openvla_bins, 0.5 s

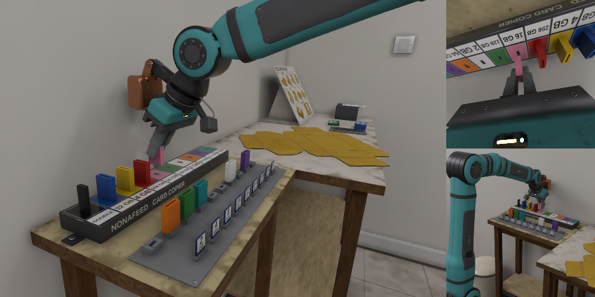R -140 3 578, -48 75 46, -45 24 -86, 11. Camera 258, 4 -96 -29

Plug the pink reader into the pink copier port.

128 129 128 128 128 128 1
